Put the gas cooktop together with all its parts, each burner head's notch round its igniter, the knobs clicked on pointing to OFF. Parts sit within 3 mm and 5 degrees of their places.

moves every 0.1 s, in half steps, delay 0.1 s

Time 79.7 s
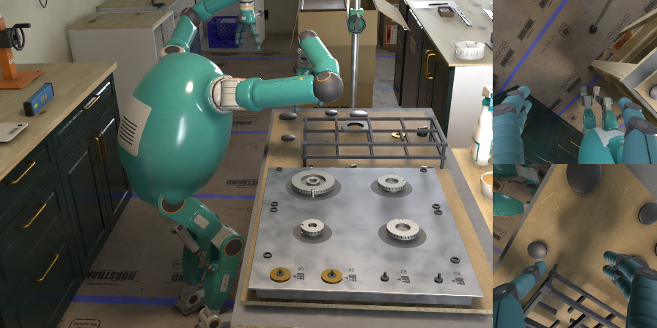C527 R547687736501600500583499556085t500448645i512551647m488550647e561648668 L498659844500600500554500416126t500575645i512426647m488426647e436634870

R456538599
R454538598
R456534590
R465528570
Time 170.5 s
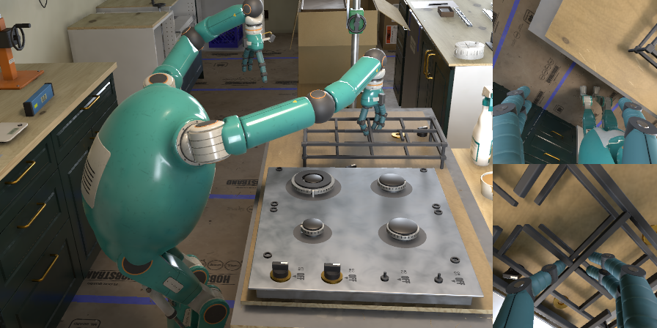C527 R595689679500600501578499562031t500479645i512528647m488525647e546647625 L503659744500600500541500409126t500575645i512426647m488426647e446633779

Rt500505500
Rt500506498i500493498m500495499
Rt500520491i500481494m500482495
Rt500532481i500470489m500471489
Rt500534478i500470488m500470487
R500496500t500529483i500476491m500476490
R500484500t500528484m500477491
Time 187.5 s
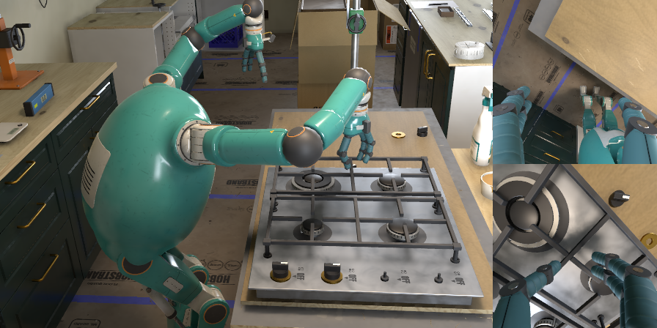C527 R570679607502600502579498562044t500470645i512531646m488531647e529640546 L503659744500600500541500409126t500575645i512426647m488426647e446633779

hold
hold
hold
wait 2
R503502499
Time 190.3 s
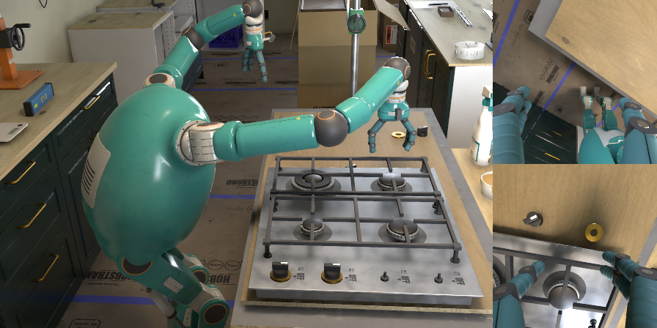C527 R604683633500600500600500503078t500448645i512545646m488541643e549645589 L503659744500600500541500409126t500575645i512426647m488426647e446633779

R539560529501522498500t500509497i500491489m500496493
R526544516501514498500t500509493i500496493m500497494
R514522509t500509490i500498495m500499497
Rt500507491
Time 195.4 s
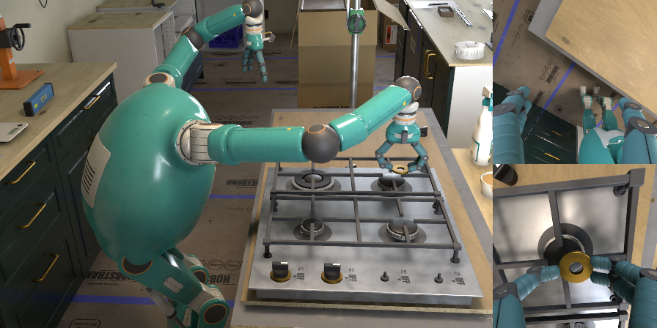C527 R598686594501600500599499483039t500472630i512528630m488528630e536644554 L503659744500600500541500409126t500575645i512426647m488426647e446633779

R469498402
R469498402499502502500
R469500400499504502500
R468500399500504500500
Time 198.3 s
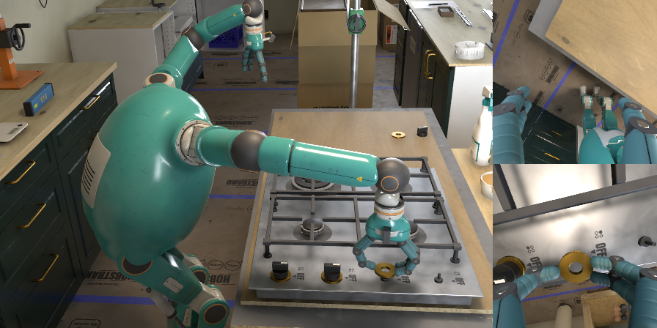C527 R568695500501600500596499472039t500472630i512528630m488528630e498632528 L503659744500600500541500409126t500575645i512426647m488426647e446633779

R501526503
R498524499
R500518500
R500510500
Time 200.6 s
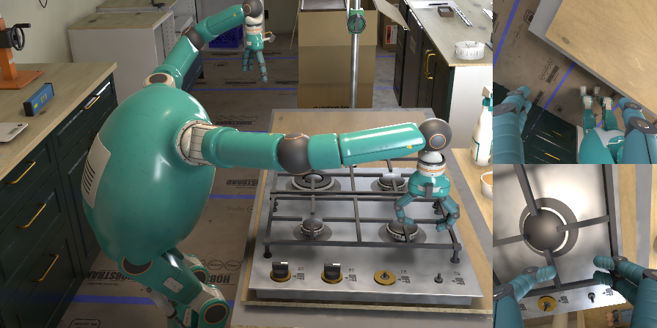C527 R596685528501600501596499472048t500467630i512532631m488532631e524641541 L503659744500600500541500409126t500575645i512426647m488426647e446633779

hold
B500500501
B501501508
B502502522
B504503538
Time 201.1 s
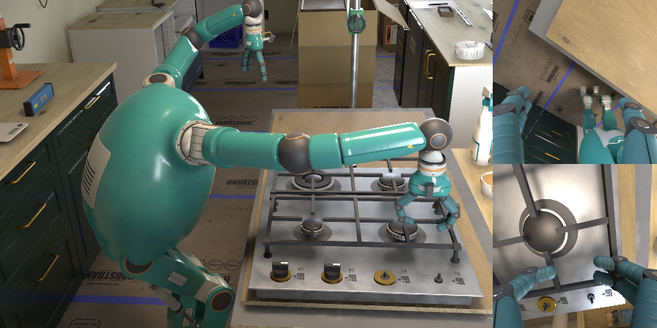C527 R598685531501600501596499473048t500467630i512532631m488532631e527641544 L501658745500600500543500410126t500575645i512426647m488426647e442633780

B505505552
B506506561
B506506567
B506506569
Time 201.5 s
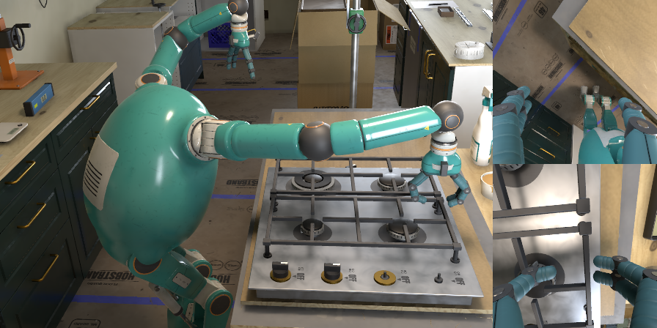C527 R615685563501600501599499489048t500467630i512532631m488532631e544641567 L485659759500600500557500418126t500575645i512426647m488426647e419633783

B506506568
B506506562
B505505552
B504503539
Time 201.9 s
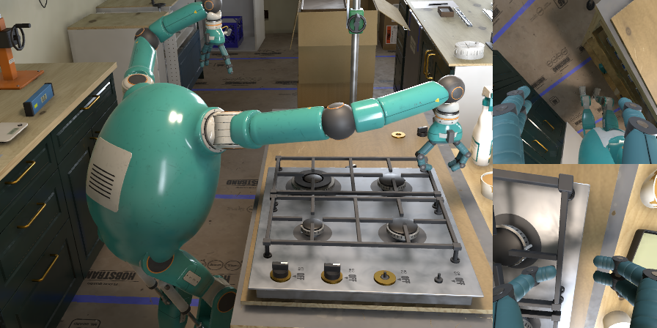C527 R629685606500600501600500509048t500467630i512532631m488532631e557641594 L462659772500600500572500431126t500575645i512426647m488426647e394633783

B502502524
B501501511
B501500510
B503501523
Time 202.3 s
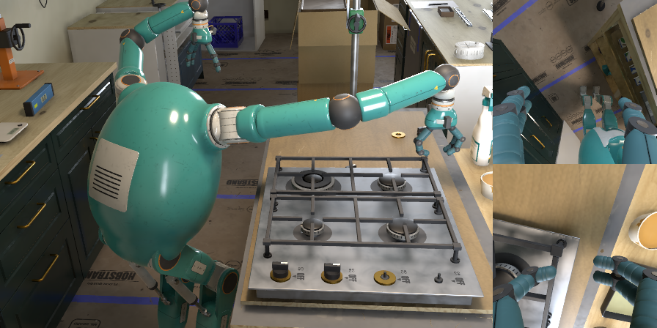C527 R631685620500600501599499516048t500467630i512532631m488532631e560641602 L454659775500600500576500435126t500575645i512426647m488426647e387633782

B505502540
B507502553
B508503563
B509503568
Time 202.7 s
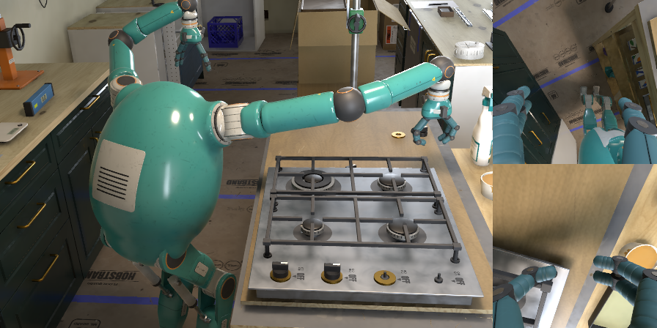C527 R634685650500600501596499529048t500467630i512532631m488532631e567641625 L439659780500600500584500446126t500575645i512426647m488426647e368633777

B509503569
B508503566
B507503559
B506502548
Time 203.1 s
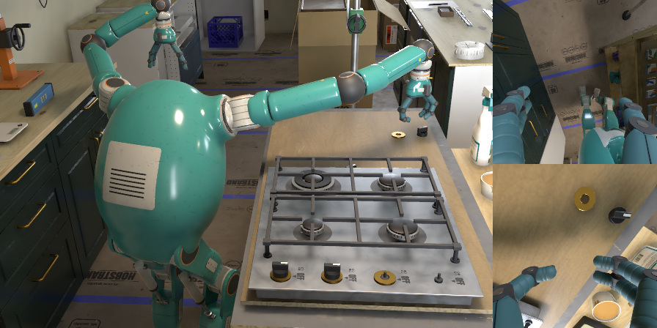C527 R632685696500600501588500548048t500467630i512532631m488532631e571641657 L413659784500600500593500464126t500575645i512426647m488426647e346633766

B504502535
B502501518
hold
hold
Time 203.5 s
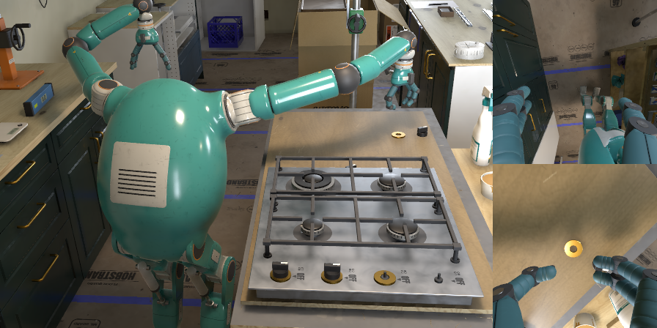C527 R627685715500600501583500555048t500467630i512532631m488532631e571641668 L402659783500600500596500473126t500575645i512426647m488426647e339633762

hold
hold
hold
R499518497
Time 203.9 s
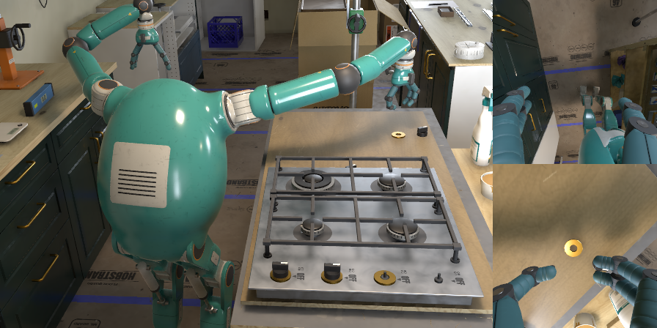C527 R628685714500600501584499555048t500467630i512532631m488532631e571641667 L402659783500600500596500472126t500575645i512426647m488426647e339633762

R499538497
R499556497
R499566497
R500570496
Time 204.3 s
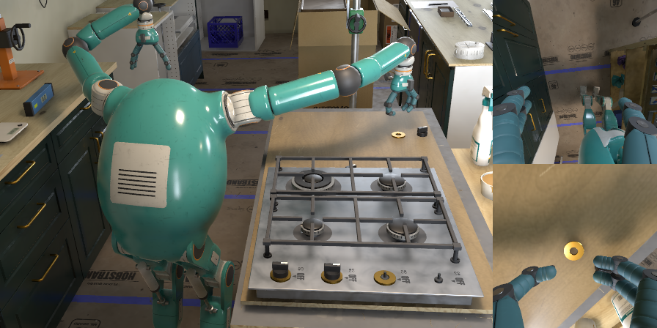C527 R627695714500600501584499555048t500467630i512532631m488532631e571643664 L402659783500600500596500472126t500575645i512426647m488426647e339633762

R500568496498498499500
R498562495
R497552496
R501536498
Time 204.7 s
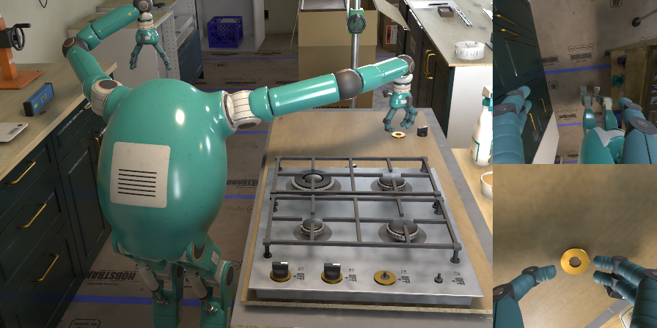C527 R627709713500600500583500556048t500467630i512532631m488532631e572645663 L402659783500600500596500472126t500575645i512426647m488426647e339633762

R500522500
R500510500
hold
Rt500500501i500501501m500501501
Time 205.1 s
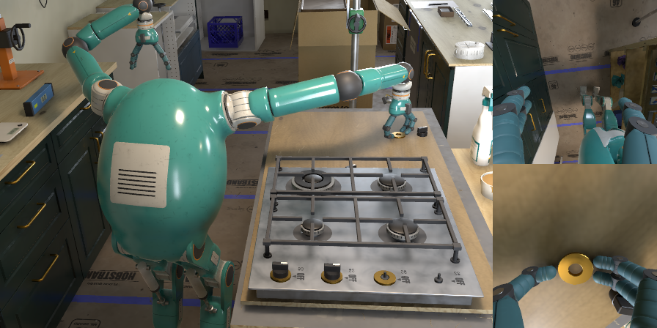C527 R627712713501600501583499556048t500467630i512532631m488532631e572646663 L402659783500600500596500472126t500575645i512426647m488426647e339633762

hold
Rt500504500i500496500m500496500
Ri500495500
Rt500504500m500495500
Rt500506500i500495500m500495500
Rt500501500i500500501m500498500
Rt500504498i500497499m500498499
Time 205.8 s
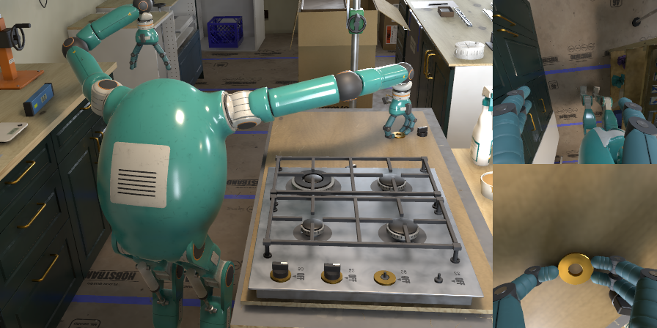C527 R627712713501600500583499555041t500471630i512529630m488528631e572646663 L402659783500600500596500472126t500575645i512426647m488426647e339633762

Rt500507497i500494498m500495498
Rt500510496i500492497m500492497
Ri500492498
R497504501t500510497m500492498
R499500502
R500498500
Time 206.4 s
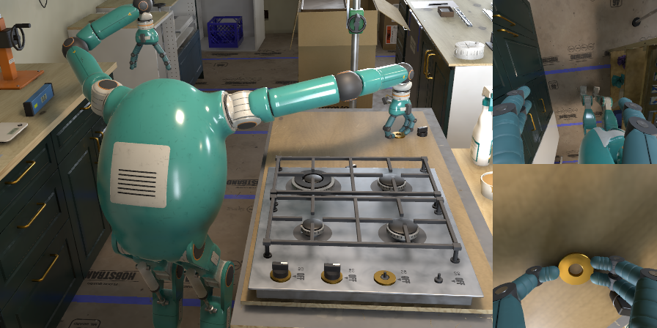C527 R627712713501600500583499556040t500471629i512528630m488528630e572646663 L402659783500600500596500472126t500575645i512426647m488426647e339633762

R500496500
R500492500
R500488500
R501476498
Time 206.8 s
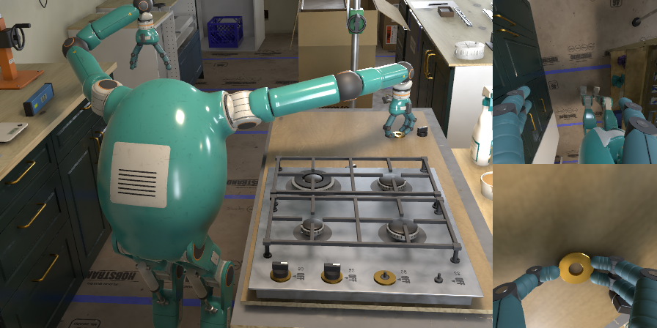C527 R627711713500600500583500556039t500472629i512528630m488528630e572646663 L402659783500600500596500472126t500575645i512426647m488426647e339633762

R504460491500502500500
R511448467500506500500
R518440442500510500500
R522436429500512500500
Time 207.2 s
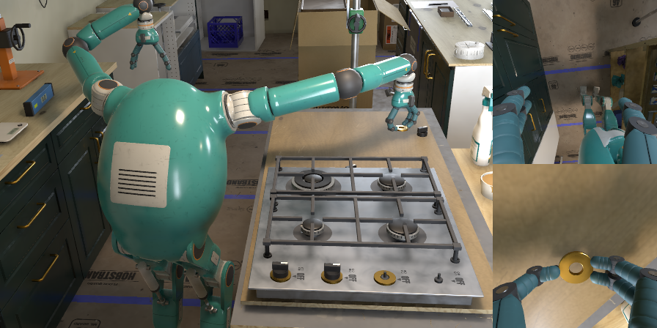C527 R629700706501600500585500552039t500472629i512528630m488528630e571642659 L402659783500600500596500472126t500575645i512426647m488426647e339633762

R525436423500514500500
R523444427500514500500
R521452435500512500500
R516466452500508500500
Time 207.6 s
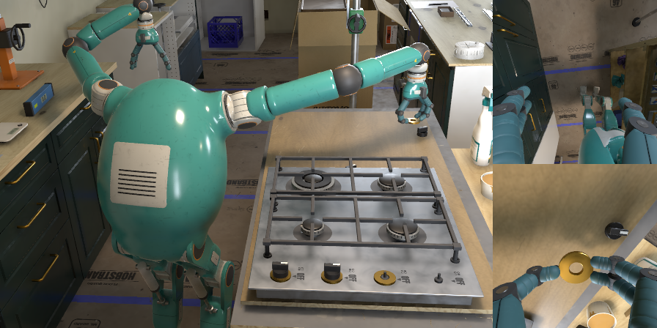C527 R635688690501600500590499543039t500472629i512528630m488528630e569638654 L402659783500600500596500472126t500575645i512426647m488426647e339633762

R510480469500506500500
R505490485
hold
hold
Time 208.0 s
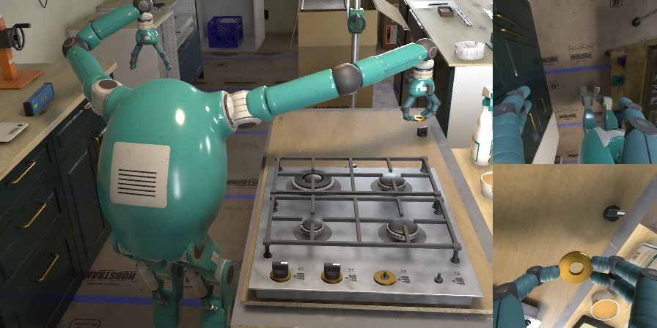C527 R636685686500600500591499541039t500472629i512528630m488528630e569637653 L402659783500600500596500472126t500575645i512426647m488426647e339633762

hold
B498499496
B491497483
B483495466
B475493451
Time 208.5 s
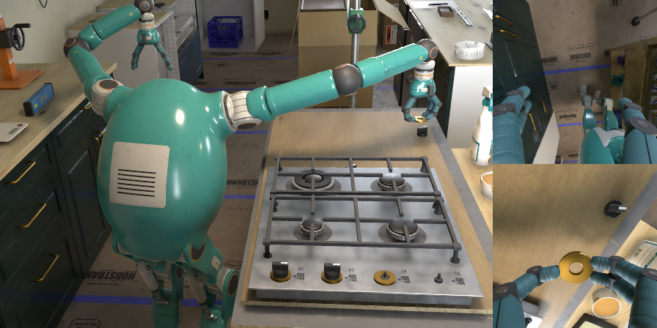C527 R637685677500600500592500538039t500472629i512528630m488528630e569637643 L407659782500600500595500469126t500575645i512426647m488426647e344633762

B469492441
B465492435
B465492434
B469492440
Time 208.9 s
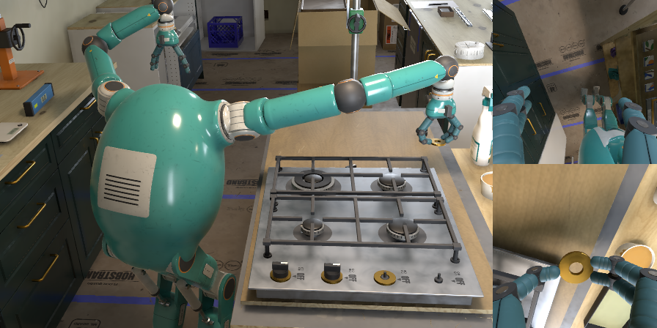C527 R636685624500600500598499520039t500472629i512528630m488528630e562637602 L429659769500600500588500452126t500575645i512426647m488426647e364633762

B475493450
B482495464
B491497481
B496498490
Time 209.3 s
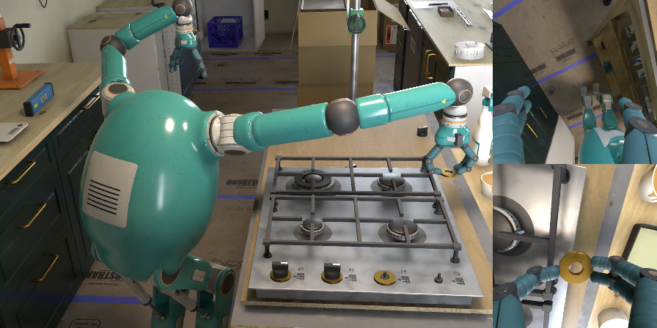C527 R628685586501600501600499507039t500472629i512528630m488528630e554637578 L443658757500600500581500441126t500575645i512426647m488426647e377633760

B493495484
B486489467
B479484450
B473481440
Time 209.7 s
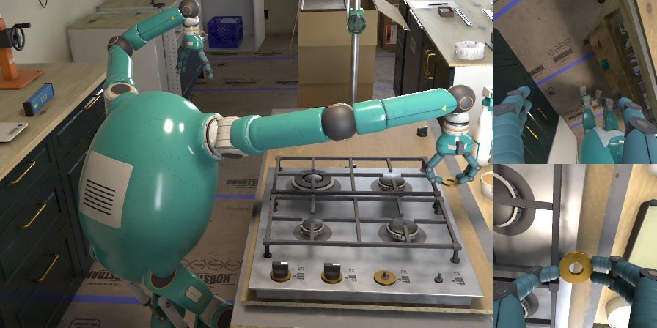C527 R625685567501600500600499500039t500472629i512528630m488528630e549637560 L452659752500600500576500435126t500575645i512426647m488426647e388633757

B471480435
B471480435
B474482439
B478485449
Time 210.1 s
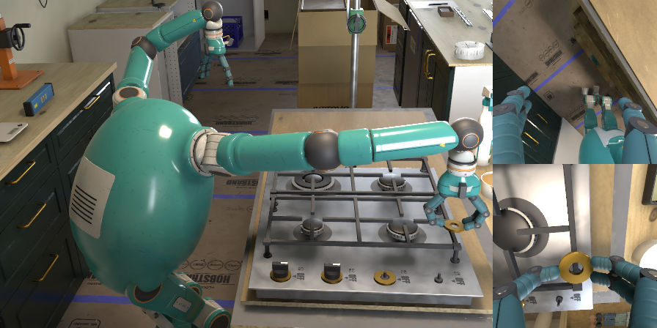C527 R607685514501600500598499480039t500472629i512528630m488528630e531637522 L474659729500600500562500422126t500575645i512426647m488426647e412633747

B484489464
B492494480
hold
hold
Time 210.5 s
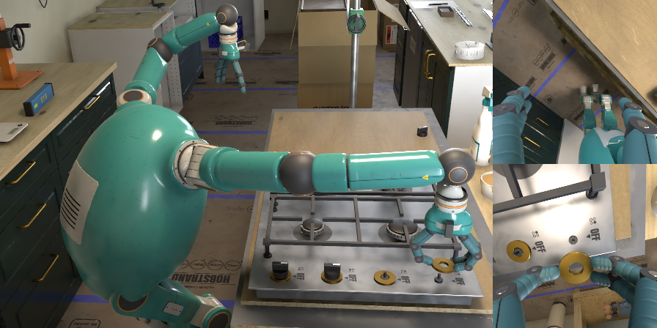C527 R594685489501600500596499471039t500472629i512528630m488528630e523637509 L482658716500600500554500416126t500575645i512426647m488426647e421633742

hold
hold
hold
hold
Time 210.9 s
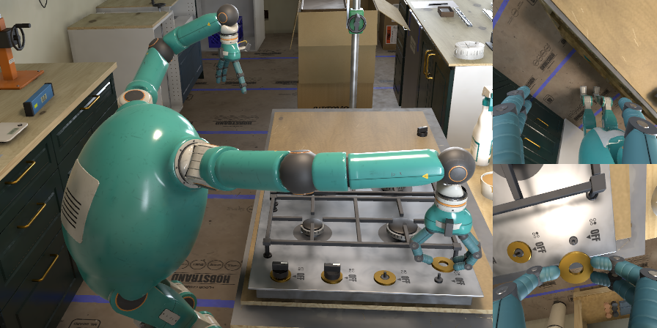C527 R595685491501600500596499471039t500472629i512528630m488528630e523637510 L482659717500600500554500416126t500575645i512426647m488426647e420633742

hold
R502510510499500497500
R502520519500500496500
R503530526501500494500
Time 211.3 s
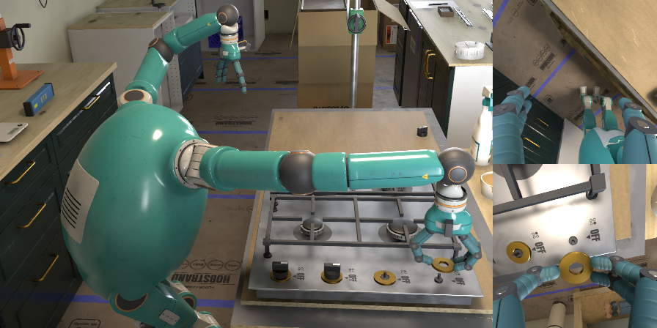C527 R595687492502600500596498471039t500472629i512528630m488528630e521636509 L482659717500600500554500416126t500575645i512426647m488426647e420633742

R504536530500500491500
R502536523
R499532511
R501530503
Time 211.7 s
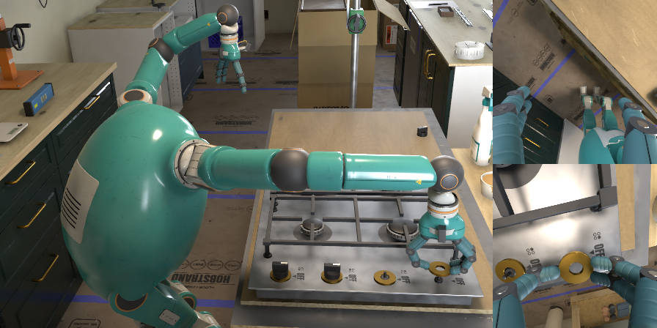C527 R596694497506600499596494471039t500472629i512528630m488528630e518634507 L482659717500600500554500416126t500575645i512426647m488426647e420633742

R500526500
R500522500
R500516500501500498500
R500508500
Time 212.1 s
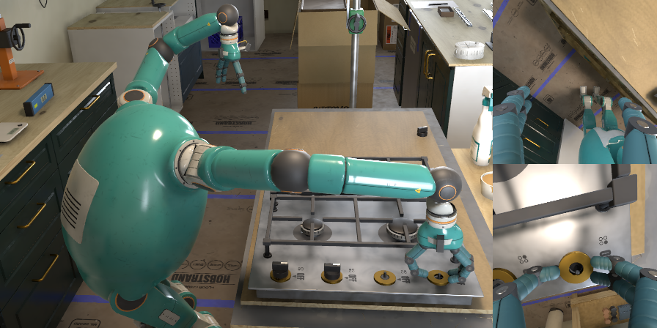C527 R596700497506600500596494471039t500472629i512528630m488528630e519635507 L482659717500600500554500416126t500575645i512426647m488426647e420633742

hold
R500502500
hold
Rt500507497i500494498m500494498
R500500500t500502499i500498499m500498499
Rt500499500i500501500m500501500
R500498500t500498500i500502500m500502500
R500496500t500496500i500504501m500504500
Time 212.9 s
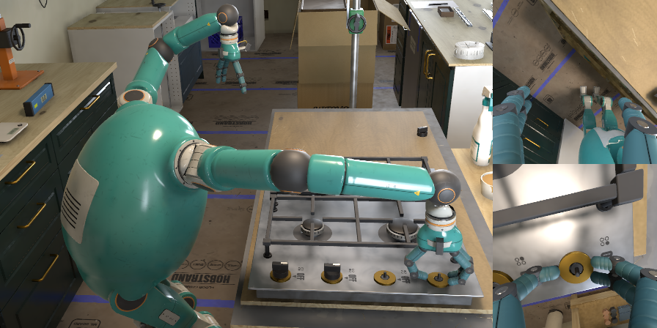C527 R596700497507600500596493471041t500471629i512529630m488529630e518634507 L482659717500600500554500416126t500575645i512426647m488426647e420633742

R500486500t500496500m500504501
R499474502t500497501
R500462509
R499458517
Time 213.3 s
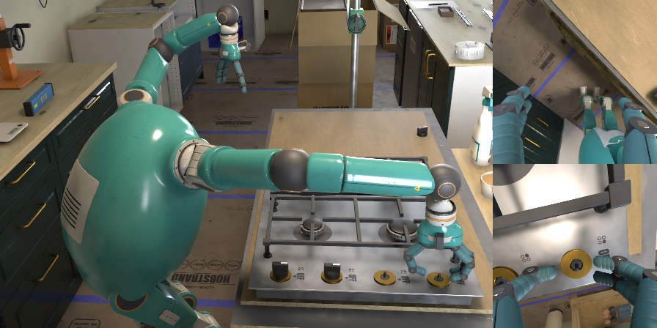C527 R596695498507600500596493471048t500467630i512532631m488532631e518634507 L482659717500600500554500416126t500575645i512426647m488426647e420633742

R496468522
R496480522
R498490514
hold
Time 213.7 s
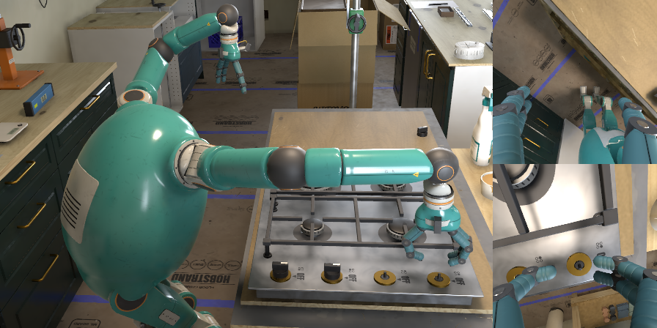C527 R595690502507600500595493471049t500467630i512532631m488532631e517632507 L482659717500600500554500416126t500575645i512426647m488426647e420633742

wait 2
Rt500498502i500502502m500502502
Rt500490510i500511510m500511510
Rt500479515i500526515m500525515
Rt500466513i500530513m500530513
Rt500472506i500525506m500525506
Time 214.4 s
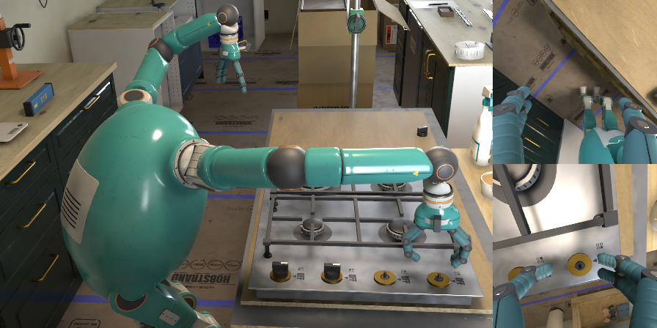C527 R595690502507600500596493471083t500451643i512551644m488551644e517632507 L482659717500600500554500416126t500575645i512426647m488426647e420633742

Rt500480500i500515501m500516501
Ri500509499m500509499
hold
hold
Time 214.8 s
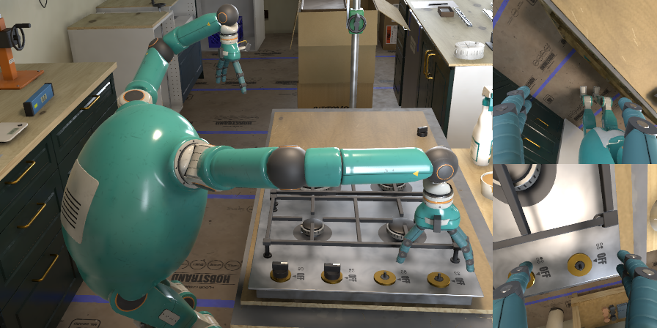C527 R595690502507600500596493471126t500425646i512573647m488573647e517632507 L482659717500600500554500416126t500575645i512426647m488426647e420633742

R499480506t500509500i500491500m500492500
R498460519t500512500i500488500m500488500
R493460552t500511500i500489500m500489500
R488472587499500502500t500508499i500489499m500490499
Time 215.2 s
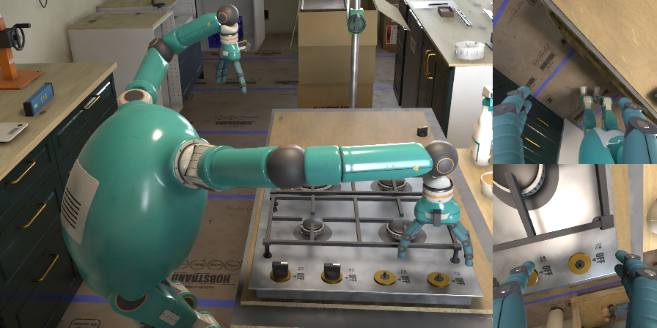C527 R595685505507600500595493471112t500435646i512563647m488564647e516631507 L482659717500600500554500416126t500575645i512426647m488426647e420633742

R485486608t500507500i500489500m500489500
R483496613501500503500t500506500i500488500m500489500
R482502615t500506500i500488500m500488500
R484502616501502503500t500507500i500488500m500489500
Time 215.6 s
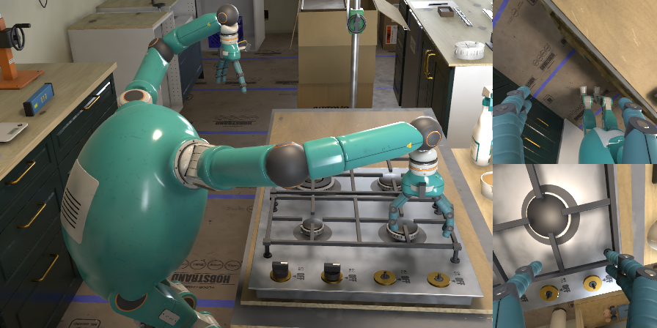C527 R591682529506600499596494471091t500443646i512550647m488551647e517632508 L482659717500600500554500416126t500575645i512426647m488426647e420633742

R484500616t500508500i500488500m500489500
R484500616t500508500i500488500m500488500
R484500616502500501500t500509500i500490500m500488500
R482502615501500503500t500509500i500495500m500495500
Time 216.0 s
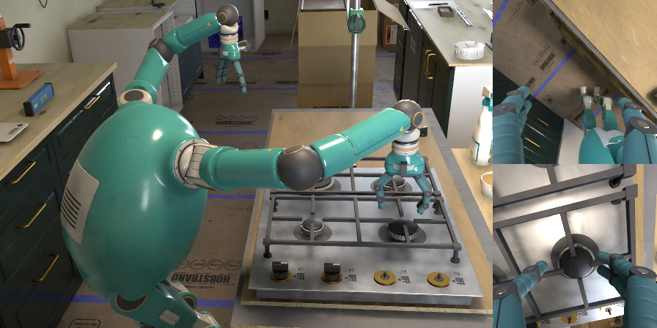C527 R588682554505600499595495470067t500452646i512536647m488537647e526637513 L482659717500600500554500416126t500575645i512426647m488426647e420633742

R482502615501500503500t500509500i500497500m500495500e556530550
R484500616t500511500i500498500
R483498618502500501500t500502499i500496499m500496499
R483502613501500503500t500506499i500493499m500493499
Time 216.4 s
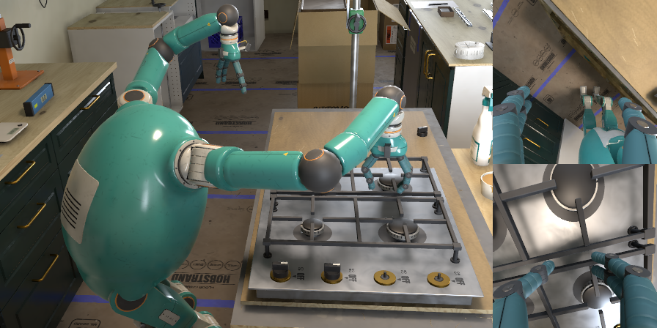C527 R584682580504600500595496470051t500464646i512532647m488531647e538644525 L482659717500600500554500416126t500575645i512426647m488426647e420633742

R483502613t500503499i500499500m500499500
R484502616501502503500t500509498i500496499m500496499e544512586
R484502616t500502500i500503500m500503500e533496586
R483500613i500503501e527486590
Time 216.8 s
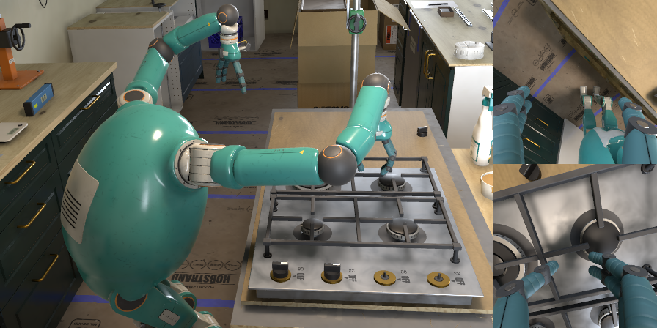C527 R580682605502600500595498469041t500470644i512527646m488527646e548647544 L482659717500600500554500416126t500575645i512426647m488426647e420633742

R483500613e521484593
R484502616501500503500e516496598
R484502614e510500602
R485510603
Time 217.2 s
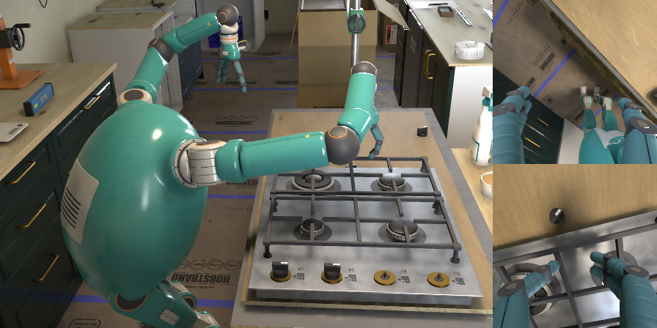C527 R576683630500600500595500469045t500468645i512531647m488530646e551646566 L482659717500600500554500416126t500575645i512426647m488426647e421634742

R488510578
R491526547
R499514522
hold
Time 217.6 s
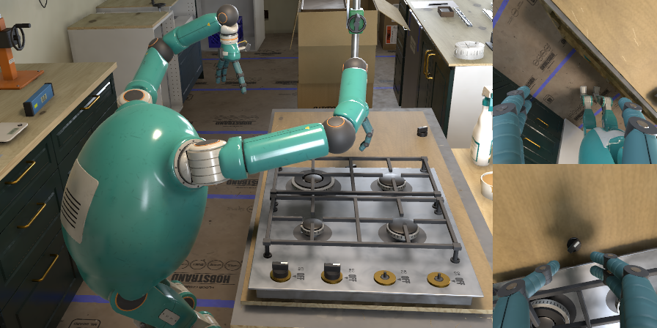C527 R574685645500600500595500469045t500468645i512531647m488530646e551647576 L482659717500600500554500416126t500575645i512426647m488426647e420633742

hold
R498500499
hold
R500500500
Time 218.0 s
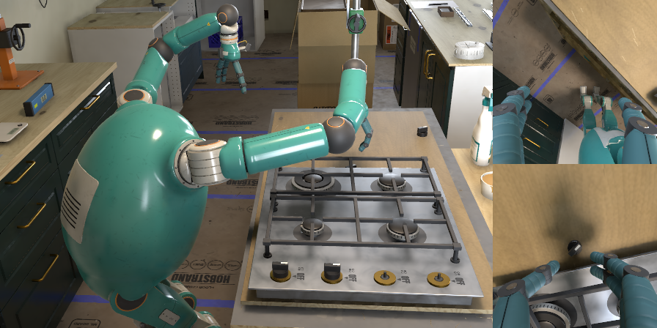C527 R574686645500600500595500469045t500468645i512531647m488530646e551647576 L482659717500600500554500416126t500575645i512426647m488426647e420633742

R500502500
R500516500
R500534500
R500550500
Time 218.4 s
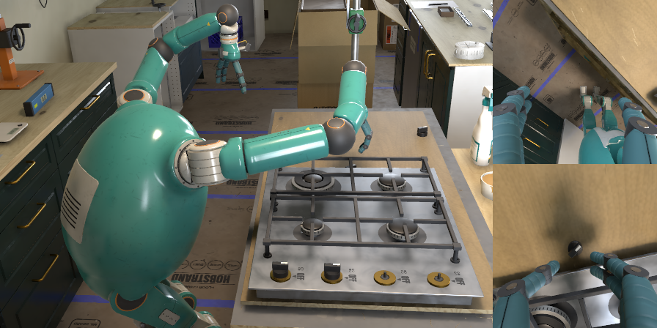C527 R574689645500600500595500469045t500468645i512531647m488530646e551649576 L482659717500600500554500416126t500575645i512426647m488426647e420633742

R500560500
R500562500
R500558500
R500546500
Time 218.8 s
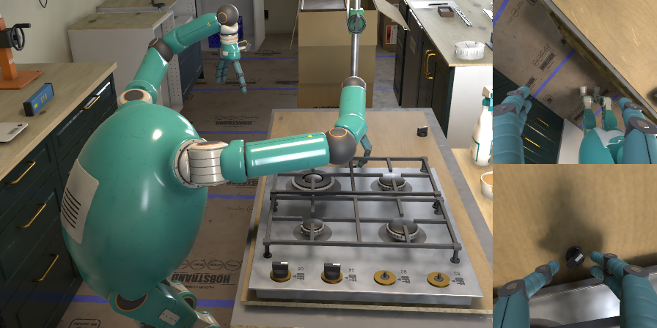C527 R574702645501600500595500469045t500468645i512531647m488530646e552656574 L482659717500600500554500416126t500575645i512426647m488426647e420633742

R500534500
R500518500e501500498
hold
hold
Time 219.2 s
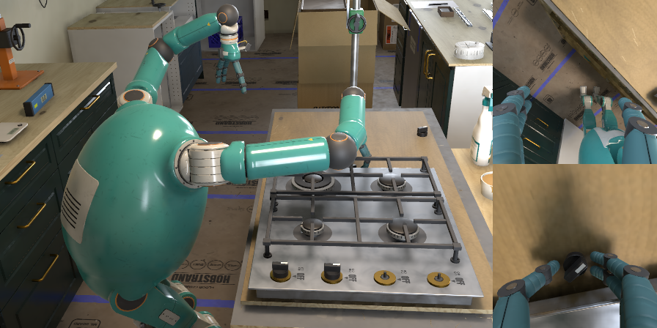C527 R574707645501600500595500469045t500468645i512531647m488530646e552657574 L482659717500600500554500416126t500575645i512426647m488426647e420633742

hold
Rt500504501i500495500m500497501
Ri500494500m500496501
Rt500505500i500494500m500495500
Rt500506500i500494500m500494500
